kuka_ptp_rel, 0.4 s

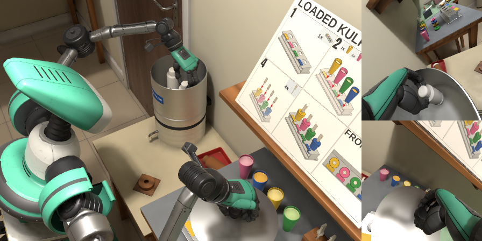R joints 141 90 -67 104 -92 105 -159, 456 -461 1024, 0 0 -100, 99 -16 0, 25, tips 15 26 124, 21 66 125, 4 66 125, -12 61 122, -28 63 109. L joints 133 45 -93 81 121 -71 -32, 634 132 897, -1 0 -100, -36 93 1, 30, tips 15 -25 124, 25 -69 125, 6 -70 125, -10 -43 56, -22 -42 51. Torso joints 61. Base. Camera 113 -866 1887, 31 61 -73, 88 -47 -2

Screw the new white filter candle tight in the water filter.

R: PTP_REL {A1 0.01, A2 -0.07, A3 0.02, A4 -0.11, A5 -0.03, A6 0.03, A7 -0.03}
R: GRIP(10.0)
R: SET_thumb({thumb_x 0.7, thumb_y 0.1, thumb_z -1.0})
R: SET_index({index_x -0.9, index_y 0.1, index_z 0.1})
L: PTP_REL {A1 13.10, A2 0.08, A3 -12.93, A4 15.18, A5 -25.70, A6 4.31, A7 61.47}
L: GRIP(31.3)
L: SET_index({index_x -0.8, index_y -1.1, index_z 0.3})
L: SET_middle({middle_x 0.0, middle_y 1.1, middle_z 0.1})
